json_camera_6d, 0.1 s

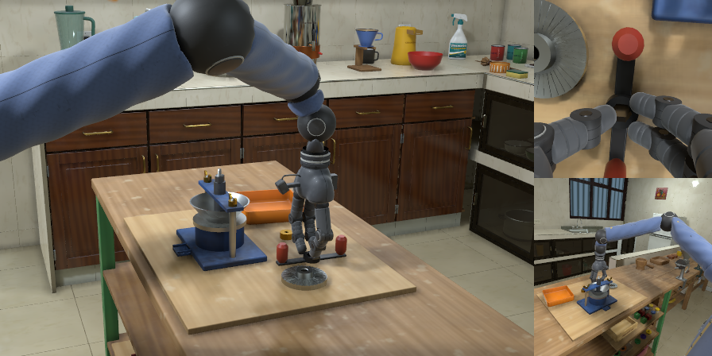R 93 142 1443, -2 95 30, -38 -29 88, 11, tips 0 -18 175, 15 16 178, -15 16 178. Base. Camera 616, 2 -95 -30
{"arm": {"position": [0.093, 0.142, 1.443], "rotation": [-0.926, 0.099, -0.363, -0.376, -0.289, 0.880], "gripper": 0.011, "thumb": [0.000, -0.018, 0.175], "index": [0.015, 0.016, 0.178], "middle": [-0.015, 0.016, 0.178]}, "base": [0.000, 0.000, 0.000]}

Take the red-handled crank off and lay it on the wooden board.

{"arm": {"position": [0.093, 0.140, 1.442], "rotation": [-0.926, 0.099, -0.364, -0.376, -0.290, 0.880], "gripper": 0.021, "thumb": [0.000, -0.025, 0.176], "index": [0.015, 0.024, 0.178], "middle": [-0.015, 0.024, 0.178]}, "base": [0.000, 0.000, 0.000]}
